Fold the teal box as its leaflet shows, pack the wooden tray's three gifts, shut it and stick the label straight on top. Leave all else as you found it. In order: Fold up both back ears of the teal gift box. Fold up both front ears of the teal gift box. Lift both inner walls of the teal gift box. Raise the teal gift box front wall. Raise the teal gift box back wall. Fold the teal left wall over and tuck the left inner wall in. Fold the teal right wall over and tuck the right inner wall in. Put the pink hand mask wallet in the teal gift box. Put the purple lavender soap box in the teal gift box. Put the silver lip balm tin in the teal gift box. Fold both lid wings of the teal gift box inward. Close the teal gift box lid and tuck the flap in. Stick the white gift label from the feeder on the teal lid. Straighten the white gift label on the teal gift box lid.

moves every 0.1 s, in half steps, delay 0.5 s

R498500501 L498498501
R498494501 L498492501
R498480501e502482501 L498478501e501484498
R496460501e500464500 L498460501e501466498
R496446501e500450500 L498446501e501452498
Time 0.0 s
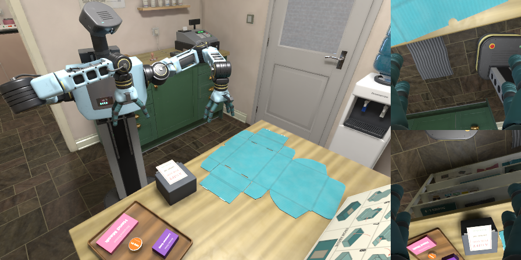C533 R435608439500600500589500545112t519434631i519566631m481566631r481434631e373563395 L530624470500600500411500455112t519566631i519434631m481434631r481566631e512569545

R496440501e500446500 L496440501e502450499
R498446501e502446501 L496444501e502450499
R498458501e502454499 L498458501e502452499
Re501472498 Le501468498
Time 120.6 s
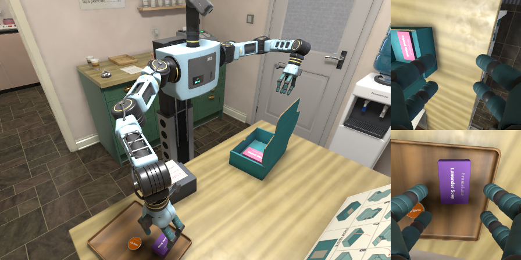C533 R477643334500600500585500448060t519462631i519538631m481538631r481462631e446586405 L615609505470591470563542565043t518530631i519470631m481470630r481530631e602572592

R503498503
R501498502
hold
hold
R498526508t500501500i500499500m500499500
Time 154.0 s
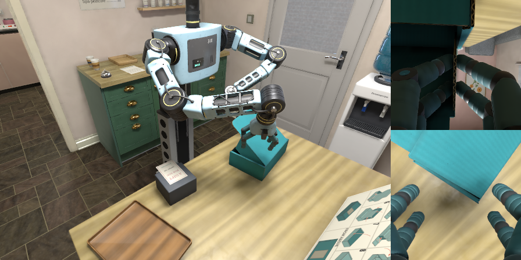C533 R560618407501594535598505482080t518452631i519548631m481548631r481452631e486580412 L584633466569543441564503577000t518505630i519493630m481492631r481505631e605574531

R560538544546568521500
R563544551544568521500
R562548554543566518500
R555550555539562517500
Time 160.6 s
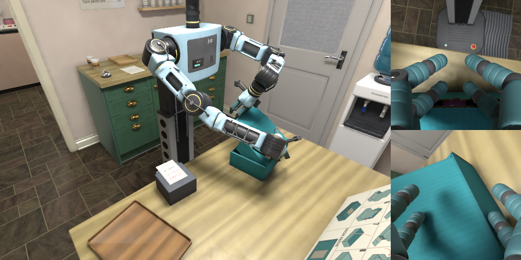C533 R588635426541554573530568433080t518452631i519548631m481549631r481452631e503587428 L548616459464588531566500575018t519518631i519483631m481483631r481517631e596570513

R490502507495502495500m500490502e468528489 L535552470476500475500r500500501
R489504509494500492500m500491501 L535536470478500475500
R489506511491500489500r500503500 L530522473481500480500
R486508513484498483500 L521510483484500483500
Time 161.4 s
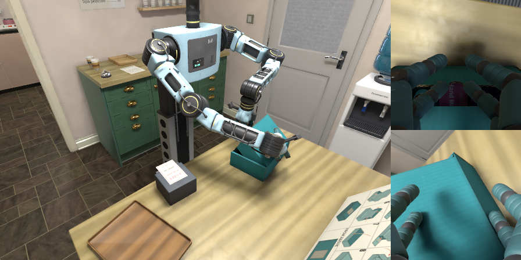C533 R588635425544554571532565431080t518452631i519548631m481549631r481449631e500589427 L555639453496600504566500575018t519518631i519483631m481483631r481518632e597573515

R483518518470498465500r500507501 L480496521r500499499
R483520518468498464500r500508501 L477494523
R483520516468500466500 L477490525
R489516511473500472500r500507502 L476484535
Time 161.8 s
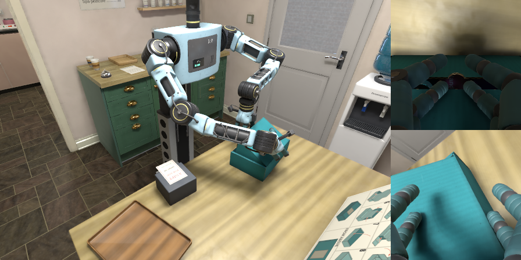C533 R586636427551556565539552424080t518452631i519548631m481547631r481449630e491596426 L557640451503600497566500575018t519518631i519483631m481483631r481517632e597573516

R492512508479500478500m500494501r500507502 L475480545
R494510507484500481500 L483484539
R494510507486500484500r500508501
R495510505489500489500
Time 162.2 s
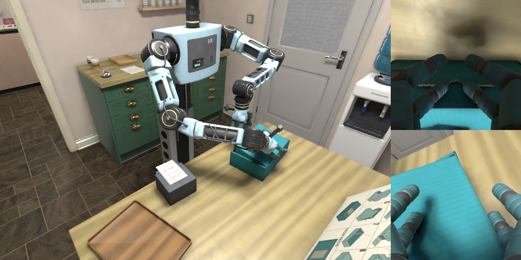C533 R584638429562555555548529417080t518452631i519548631m481548631r481450631e480603428 L554640454506600495566500575018t519518631i519483631m481483631r481517631e597573516

R497504503493500496500t500497500i500503500m500497501r500504501
R505486497504502507500
R510466493510500515500m500497501r500503501
R510462493511500513500m500498500r500501500
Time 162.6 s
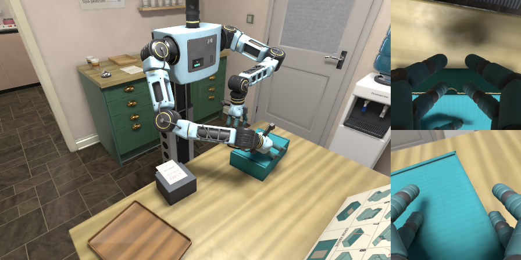C533 R583639429570552549551512415080t518452631i519548631m481549631r481451632e474607430 L550637461506600495566500575018t519518631i519483631m481483631r481517631e599572518

R505474497m500502500r500496499
Rm500504499r500495499
hold
hold
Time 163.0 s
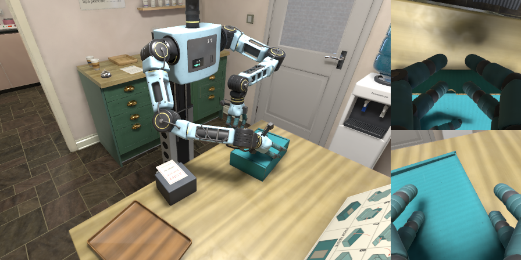C533 R583638429570553548551511415084t518450631i519550631m481548632r481453632e473608431 L550637461505600495566500575018t519518631i519483631m481483631r481517631e599572519

hold
hold
hold
R501500502
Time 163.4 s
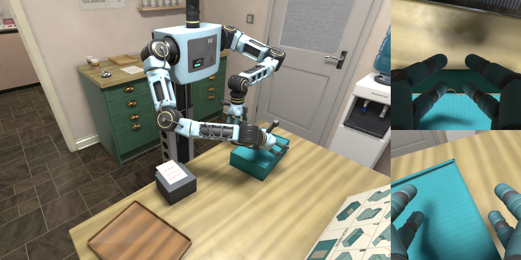C533 R585634428567554551550517415085t518449631i519551631m481549632r481451632e476605428 L550637461505600495566500575018t519518631i519483631m481483631r481517631e599572519

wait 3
R472490496488488492500t500506500i500494500m500494500r500505500 L530476521493500502500t500497500i500503500m500503500r500498500
R442480492476476483500t500512500i500488500m500488500r500511500 L559450541486500504500t500496499i500507498m500508498r500494498
R420472488465468476500t500512500i500488500m500488500r500511500 L584432557481502507500t500497500i500503500m500503500r500498500e565458618
R416472489461466475500t500512500i500488500m500488500r500511500 L589426562479502509500t500495499i500507498m500508497r500492498e558452634
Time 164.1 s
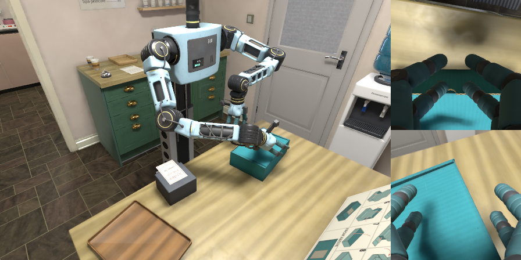C533 R585634428567554551550517415085t518449631i519551631m481551631r481449631e476605429 L550637461505600495566500575018t519518631i519483631m481483631r481517631e599572519

R414474487457470476500t500512500i500488500m500488500r500511500 L590422558476506512500t500501501i500498501m500499501r500502501
R416476481455478475500t500512500i500488500m500488500r500511500 L586418549473508515500t500496499i500506498m500507498r500494498
R417480479450488478500t500512500i500488500m500488500r500512500 L582414533467514522500t500502501i500497502m500496502r500503502
R422482476448500477500t500512500i500488500m500488500r500512500 L574410518461520529500m500496501
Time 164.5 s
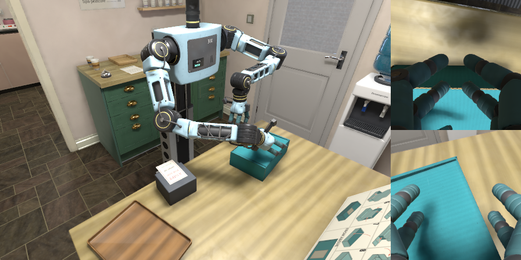C533 R581633427567554551555510417075t518455631i519546631m481546631r481454631e473605428 L554634463504600492566503575014t519515631i519485630m481486631r481515630e603570524

R427486478448508479500t500505500i500493500m500493500r500512500 L568410509458524532500
R432488477450514480500t500504500i500495500m500495500r500506500 L566410502455524533500t500501500
R436490478450516480500r500502499 L565410499455524535500i500499500r500501500
R436490476450518480500t500506499i500493498m500493498r500506498 L565410497453524535500
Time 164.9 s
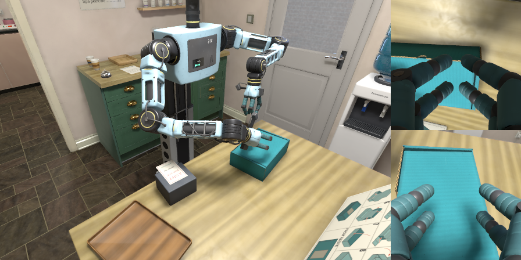C533 R567629425566557549568481429045t518470631i519532631m481532631r481467632e459604425 L570620472497597478568518571008t519513630i519489630m481490630r481511630e612563549

R437490478450518480500t500501500i500499500m500499500r500502500 L565410497453524535500
R437490478450518480500i500499500m500499500 L561416496455524533500
R437490478450518480500 L542440497466516524500
R437492478450518480500 L521468498
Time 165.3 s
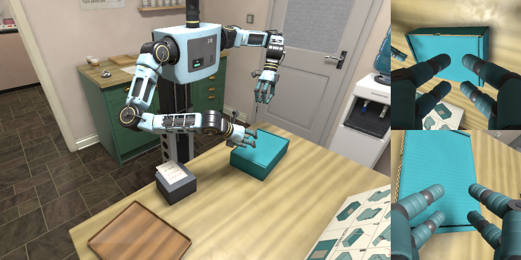C533 R554626420575560528562452438025t518480631i519521631m481521631r481479632e440601426 L581605474476588458570546555012t518514631i519486631m481486631r481513631e610559572

R436492476448520479500 L506488500
R434492475448520479500
R435494474448520479500
R439496475452520480500
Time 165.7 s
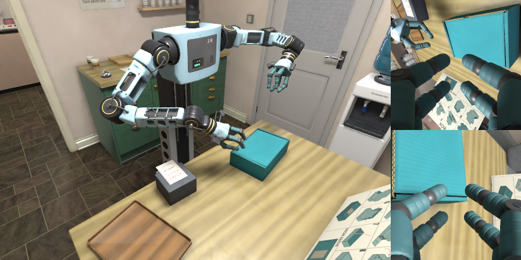C533 R543625415583555501548428450019t518483631i519518631m481518631r481482631e423594431 L592590474453567443564571530012t519514631i519486631m481486631r481514631e607558581

R455498483466516487500
R475500491
R492500498494504498500
R498502499
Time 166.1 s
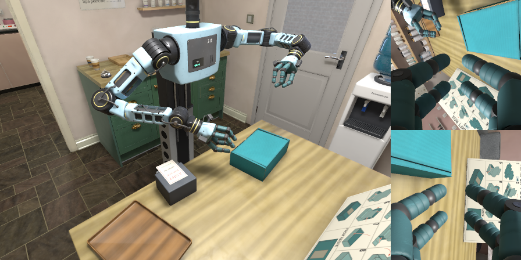C533 R533623410588541477534411471020t518482631i519518631m481518631r481482631e411593445 L595585473447559439561576522012t518514631i519486631m481486631r481514631e607559581

hold
hold
hold
L495498503
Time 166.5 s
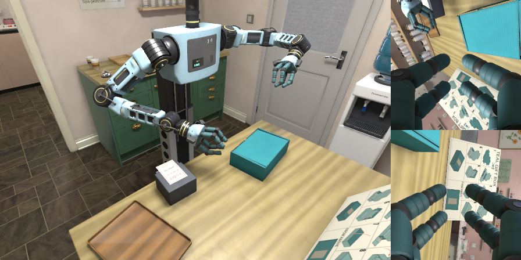C533 R525621407589526462524404489020t518482631i519518631m481518631r481482631e408594460 L595585473447559439561576522012t518514631i519486631m481486631r481514631e607559581

R496500501 L495498503
hold
hold
hold
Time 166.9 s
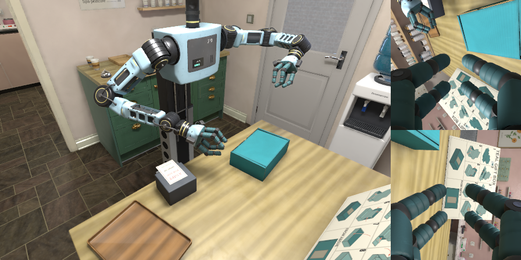C533 R525622407588526461524403490020t518482631i519518631m481518631r481482631e408595460 L595585473447559439561576522012t518514631i519486631m481486631r481514631e607559581

B500500499
B497500491
B491499477
R498498501 B484498460
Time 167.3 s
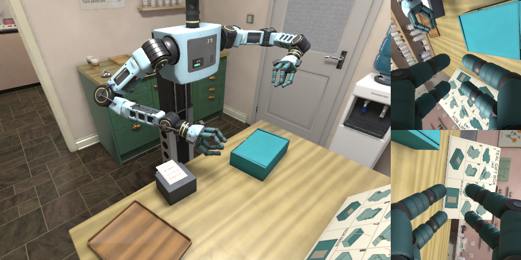C533 R525622407588526461524403489020t518482631i519518631m481518631r481482631e408594460 L594585473447559439561576522012t518514631i519486631m481486631r481514631e607559581

B479498446
B475498436
B473497431
B473497430
B475498434
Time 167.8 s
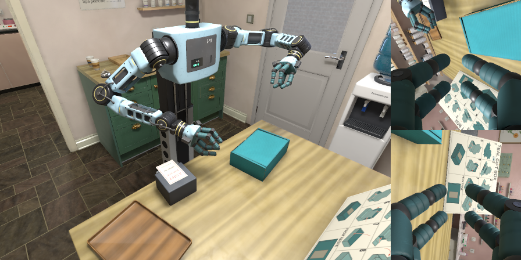C533 R518622406587527458524404488020t518482631i519518631m481518631r481482631e405594464 L591586470444559442561577519012t518514631i519486631m481486631r481514631e607559579

B478499442
B483498454
B488499469
B495499486
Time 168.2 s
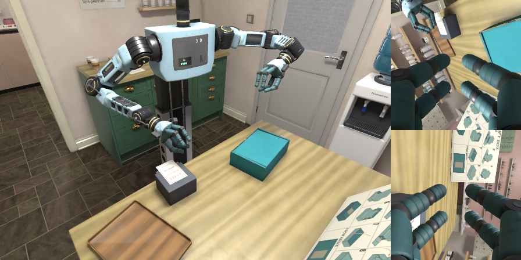C533 R486622411577526442521403484020t518482631i519518631m481518631r481482631e388594486 L570585460435559453564576507012t518514631i519486631m481486631r481514631e607559564

hold
hold
hold
hold
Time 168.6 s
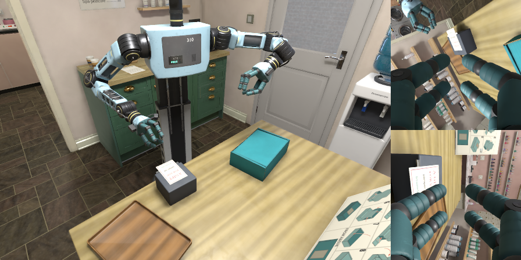C533 R462622418567526430518403481020t518482631i519518631m481518631r481482631e375594511 L552585454428559464565576497012t518514631i519486631m481486631r481514631e605559549

hold
hold
hold
hold
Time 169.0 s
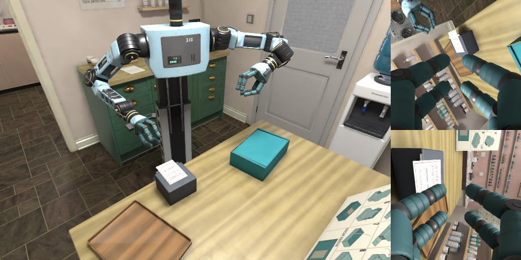C533 R460622419566526430518404481020t518482631i519518631m481518631r481482631e374594514 L551585452427559465564576496012t518514631i519486631m481486631r481514631e605559547

R503538497493500494500
R506576493487500488500
R511606489482500483500
R515606483482500483500
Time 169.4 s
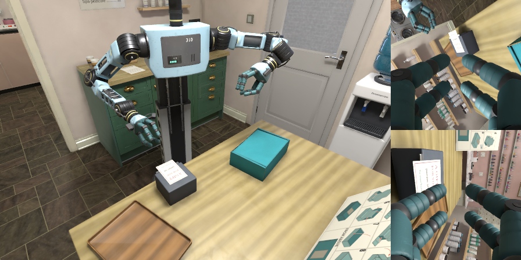C533 R460622419566526430518403481020t518482631i519518631m481518631r481482631e374594514 L550585453428559465564576496012t518514631i519486631m481486631r481514631e605559547

R526584472487498488500
R537554463491498493500
R540528461
R532512465
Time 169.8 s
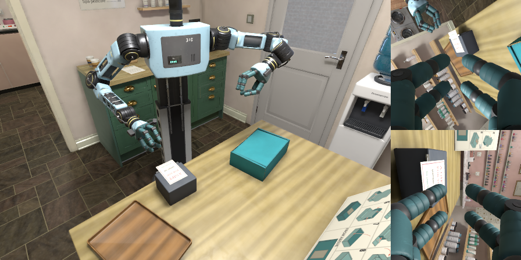C533 R461629418567520428514402485020t518482631i519518631m481518631r481482631e376597514 L551585453427559465564576496012t519514631i519486631m481486631r481514631e605559547

R520504481
hold
hold
Rt500505500i500496500m500495500r500506500
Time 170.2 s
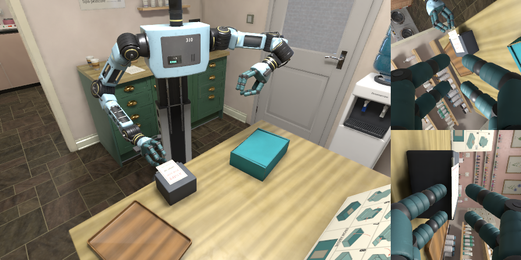C533 R466643412569509428506400494020t518482631i519518631m481518631r481482631e383605507 L551585453428559465565576496012t518514631i519486631m481486631r481514631e605559547

hold
Rt500505500i500496500r500506500
Rt500505500i500496500m500495500r500506500
Rt500505500i500496500m500495500r500506500
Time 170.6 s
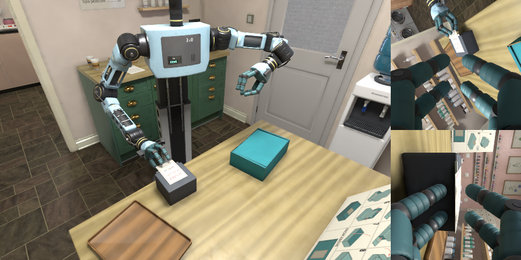C533 R470644409569509428506400494020t518482631i519518631m481518631r481482631e387608502 L551585453427559465564576496012t518514631i519486631m481486631r481514631e605559547

R498498501t500505500i500496500m500495500r500506500
Rt500505500i500496500m500495500r500506500
Rt500504500i500496500m500495500
Rt500503500i500496500m500498500
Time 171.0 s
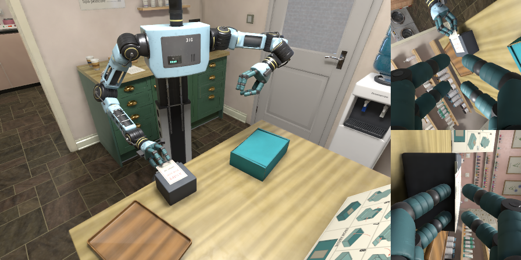C533 R470644409569509428506400493011t518488631i519514631m481514631r481487631e387608502 L551585453427559465564576496012t518514631i519486631m481486631r481514631e605559547

Rt500501500i500499500r500503499
Rt500509495i500487494m500486493r500515492
Rt500517490i500476485m500474484r500527483
Rt500521486i500469478m500467477r500533476
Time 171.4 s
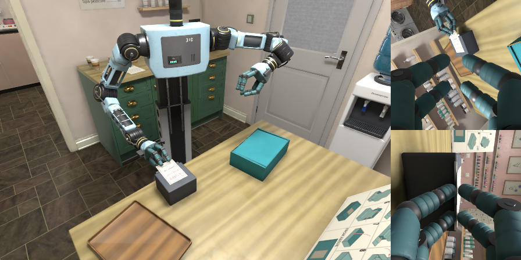C533 R470644409569509428506400493000t518494631i519510631m481509631r481494632e387608502 L551585453427559465564576496012t518514631i519486631m481486631r481514631e605559547

Rt500520487i500470479
hold
Rr500531477
hold
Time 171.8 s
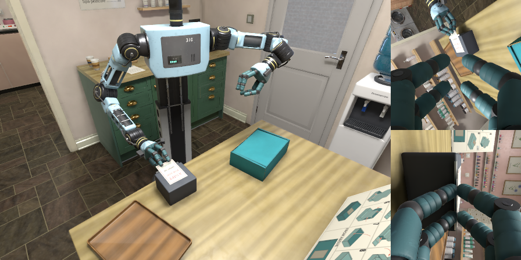C533 R470644409569509428506400493000t518496631i519508631m481507631r481496631e387608502 L551585453427559465564576496012t519514631i519486631m481486631r481514631e605559547

hold
R499490502499500498500
R500480500497500495500
R501464498501500498500
R501452496506500502500
R501434496512500508500
R500422500518500511500
R496412505517500513500
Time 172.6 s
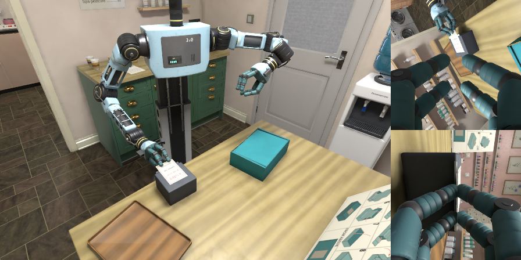C533 R470644409568509428506400494000t518497630i519507630m481507631r481496631e387608503 L551585453427559465564576496012t519514631i519486631m481486631r481514631e605559547

R492410512518500511500
R484412519514500510500
R481420522510500507500
R484446519
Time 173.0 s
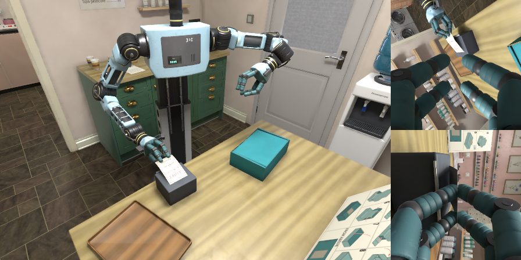C533 R470636408568511428507401491000t518497630i519507630m481507631r481496631e385607503 L551585453427559465564576496012t519514631i519486631m481486631r481514631e605559547

R491472510
R497490503500500500500
Rt500519489
hold
